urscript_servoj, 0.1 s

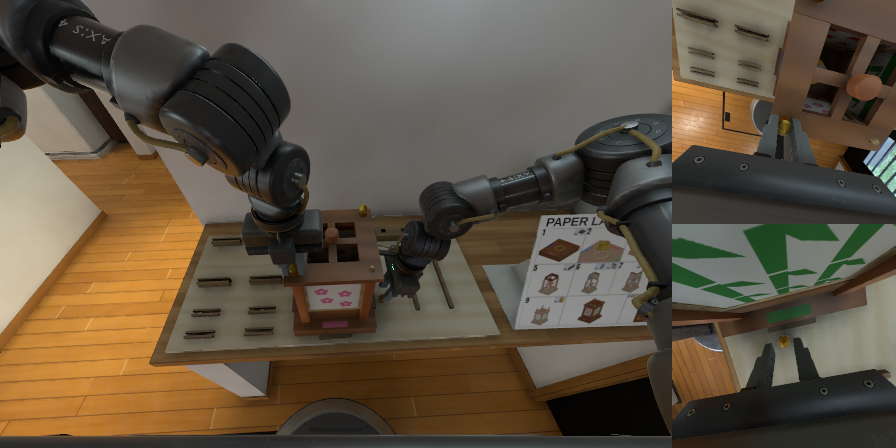R joints 94 25 -121 116 -48 -7 83, 432 -132 66, -1 24 -97, 100 4 0, 27. L joints 119 12 -99 130 -68 20 33, 367 69 279, 0 0 -100, 6 -100 0, 17. Torso joints 697. Base. Head 0 48. Camera 129 -8 656, 67 0 -74, 0 -100 -1
servoj([1.6442, 0.4396, -2.1139, 2.0283, -0.8421, -0.1286, 1.4530]) # right
rq_move(192) # right
servoj([2.0806, 0.2065, -1.7283, 2.2672, -1.1955, 0.3444, 0.5739]) # left
rq_move(216) # left
set_torso([0.697])
set_base([0.000, 0.000, 0.0000])
set_head([0.0002, 0.8362])

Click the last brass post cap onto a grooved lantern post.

servoj([1.6435, 0.4390, -2.1140, 2.0245, -0.8417, -0.1259, 1.4509]) # right
servoj([2.0591, 0.2036, -1.7417, 2.2681, -1.1953, 0.3180, 0.5698]) # left
rq_move(255) # left
set_base([0.000, 0.000, -0.0004])
